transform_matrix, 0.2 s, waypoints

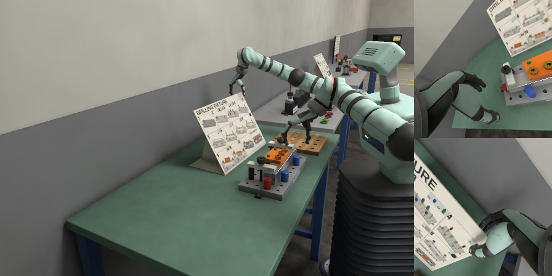R 629 -381 254, -30 16 -94, 82 -45 -34, 40, tips 12 13 104, 20 66 106, 5 65 106. L 471 199 217, 0 0 -100, -100 -1 0, 57, tips 13 -5 105, 20 -74 105, 5 -74 105. Base. Camera 722 1157 589, 5 -94 -34, -100 -4 -4
right matrix: 0.482 0.823 -0.299 0.629 0.876 -0.453 0.165 -0.381 0.000 -0.341 -0.940 0.254; gripper: 0.040; thumb: 0.012 0.013 0.104; index: 0.020 0.066 0.106; middle: 0.005 0.065 0.106
left matrix: 0.005 -1.000 0.001 0.471 -1.000 -0.005 -0.001 0.199 0.001 -0.001 -1.000 0.217; gripper: 0.057; thumb: 0.013 -0.005 0.105; index: 0.020 -0.074 0.105; middle: 0.005 -0.074 0.105
base: 0.000 0.000 0.000

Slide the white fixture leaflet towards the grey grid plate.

right matrix: 0.482 0.824 -0.299 0.629 0.876 -0.453 0.164 -0.381 0.000 -0.341 -0.940 0.275; gripper: 0.041; thumb: 0.013 0.012 0.104; middle: 0.005 0.066 0.106
left thumb: 0.013 -0.006 0.105
base: 0.000 0.000 -0.001
